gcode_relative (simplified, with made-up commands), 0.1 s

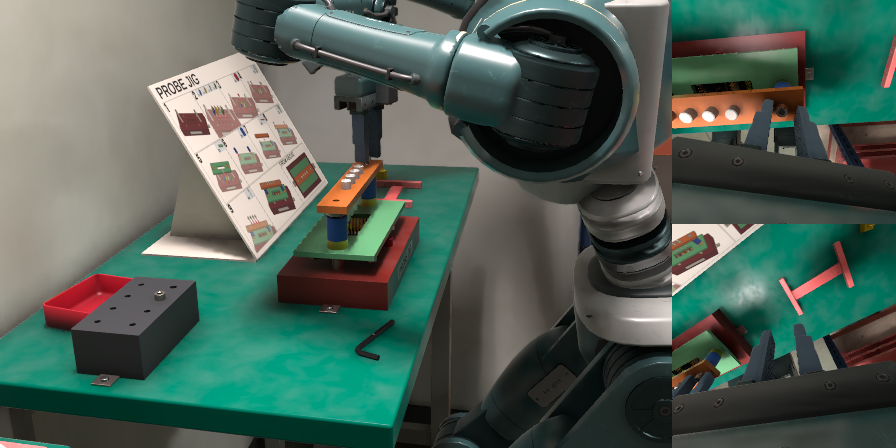R 332 -330 199, 0 1 -100, -29 -96 -1, 24. L 308 -138 152, 0 0 -100, -29 -96 0, 26. Base. Camera 38 1051 456, 25 -91 -32, -97 -25 -3

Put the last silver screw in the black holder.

T2 G91 G1 X1.1 Y0.2 Z0.0 A0.0 B0.0 C0.0 S0.0
